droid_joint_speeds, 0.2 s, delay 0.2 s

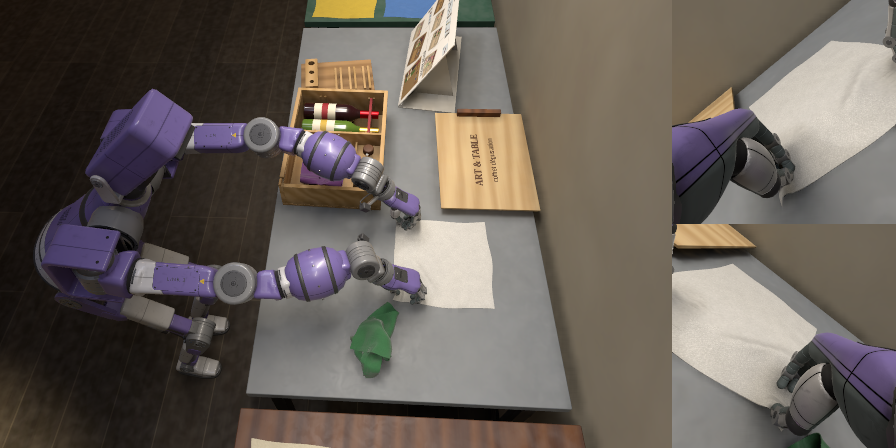R joints 116 5 -62 28 51 -58 19, 786 -95 15, 1 0 -100, 100 7 1, 22, tips 16 32 122, 21 67 124, 4 72 124, -12 70 122. L joints 130 8 -121 32 104 -43 24, 785 118 14, 2 0 -100, -100 7 -1, 0, tips 16 -47 121, 22 -54 124, 4 -55 125, -12 -51 122. Torso joints 289. Base. Camera 714 -688 1202, -9 56 -83, 100 9 -4

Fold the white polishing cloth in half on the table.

[0.00, 0.00, 0.00, -0.01, 0.00, 0.00, 0.00, 0.68, 0.003, 0.010, -0.001, 0.000, -0.008, -0.002, 0.000, -0.012, -0.001, 0.000, -0.010, 0.000, 0.00, 0.00, 0.00, -0.01, 0.00, 0.00, 0.00, 1.00, 0.000, 0.000, 0.000, 0.000, 0.000, 0.000, 0.000, 0.000, 0.000, 0.000, 0.000, 0.000, 0.000, 0.000, 0.000, 0.00]
